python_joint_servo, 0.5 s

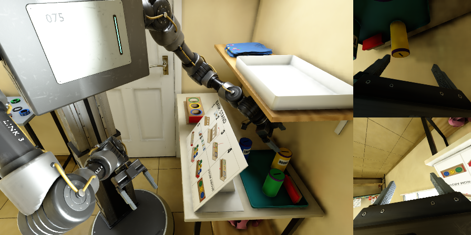R joints 45 -2 -136 105 -14 -109 147, 278 -16 95, 77 5 -64, -7 100 0, 91. L joints 0 44 -13 96 -3 -54 38, 532 538 160, 64 38 -67, -22 92 32, 109. Torso joints 928. Base. Camera 626 -203 700, -57 59 -57, 72 69 -1
right.servo_j([0.788, -0.037, -2.372, 1.835, -0.243, -1.896, 2.560])
right.gripper.move(0.091)
left.servo_j([-0.004, 0.760, -0.236, 1.675, -0.057, -0.947, 0.670])
left.gripper.move(0.109)
torso.move(0.928)
base.move(0.000, 0.000, 0.000)

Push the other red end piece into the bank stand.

right.servo_j([0.788, -0.037, -2.373, 1.833, -0.243, -1.895, 2.562])
left.servo_j([0.357, 0.549, -0.360, 1.353, -0.104, -0.992, 0.593])
